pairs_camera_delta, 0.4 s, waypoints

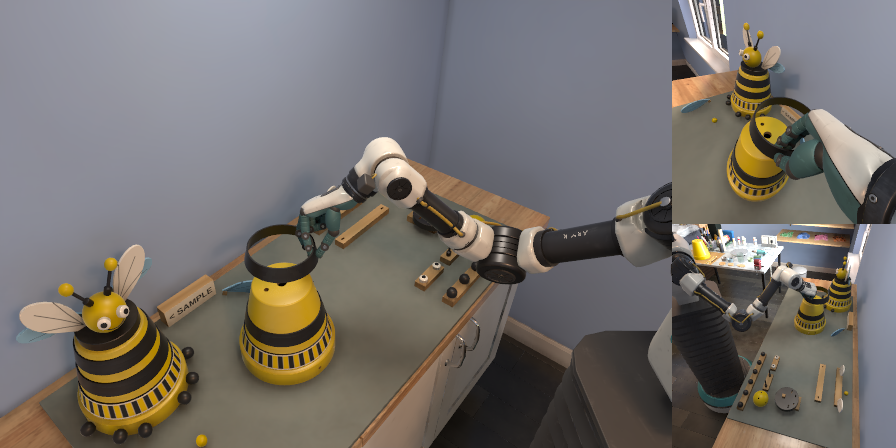R -42 52 975, -15 94 30, -97 -19 13, 0, tips 15 38 123, 24 51 125, 7 52 124, -10 43 56, -22 41 51. Base. Camera 928, -1 -77 -63

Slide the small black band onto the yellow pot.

position x=+2 y=+40 z=-9 rotation rx=+2.6 ry=-4.5 rz=-4.9 grip=+1 thumb thumb_x=+2 thumb_y=+11 thumb_z=-3 index index_x=-2 index_y=-7 index_z=-3 middle middle_x=+0 middle_y=-5 middle_z=-3 ring ring_x=+0 ring_y=+0 ring_z=+0 little little_x=+0 little_y=+0 little_z=+0 | base forward=+0 left=+0 turn_left=+0.0
